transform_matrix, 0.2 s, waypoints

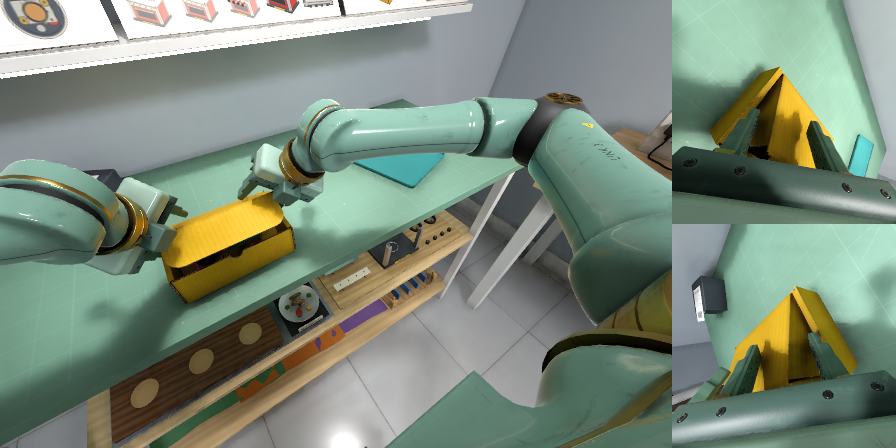R 569 -123 114, 55 42 -72, -20 -78 -60, 60. L 561 37 120, 60 -20 -77, 44 -73 53, 60. Base. Head -32 46. Camera 172 -42 437, 59 -36 -72, -52 -85 0
right matrix: 0.813 -0.198 0.548 0.569 -0.471 -0.777 0.418 -0.123 0.342 -0.598 -0.725 0.114; gripper: 0.060
left matrix: 0.669 0.436 0.602 0.561 0.655 -0.729 -0.200 0.037 0.352 0.528 -0.773 0.120; gripper: 0.060
base: 0.000 0.000 0.000
head: -0.551 0.800

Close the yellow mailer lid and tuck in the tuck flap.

right matrix: 0.882 -0.138 0.450 0.577 -0.381 -0.770 0.511 -0.125 0.276 -0.623 -0.732 0.113
left matrix: 0.712 0.440 0.548 0.568 0.618 -0.762 -0.191 0.038 0.333 0.475 -0.815 0.142
